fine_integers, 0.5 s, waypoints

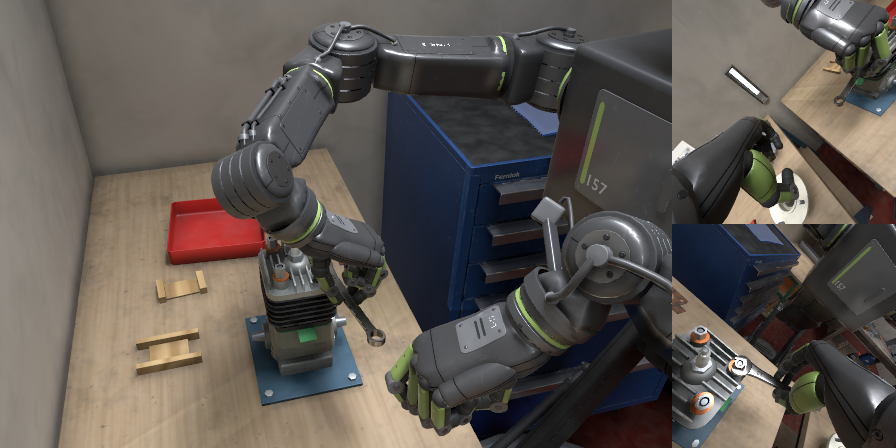R 430 -85 201, -1 2 -100, -100 2 1, 9, tips 15 34 124, 24 58 126, 6 59 124, -10 43 56, -22 42 51. L 424 139 233, 0 0 -100, -92 39 0, 18, tips 17 -23 106, 17 -70 108, 6 -44 74, -10 -40 66, -21 -39 60. Base. Camera 659 437 706, -31 -76 -57, -92 38 0
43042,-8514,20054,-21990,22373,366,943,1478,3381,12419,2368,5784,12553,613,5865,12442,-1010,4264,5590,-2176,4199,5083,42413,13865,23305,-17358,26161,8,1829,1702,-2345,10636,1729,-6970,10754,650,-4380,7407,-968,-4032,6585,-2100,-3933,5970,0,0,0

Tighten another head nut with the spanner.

45626,-8792,20062,-17655,25794,271,0,1552,4360,12131,2242,5387,12403,623,5367,12271,-1066,4219,5638,-2096,4119,5140,42410,13852,23323,-17358,26154,21,1848,1716,-2294,10646,1727,-6975,10750,651,-4387,7363,-973,-4039,6583,-2075,-3931,5968,-6,-5,-1
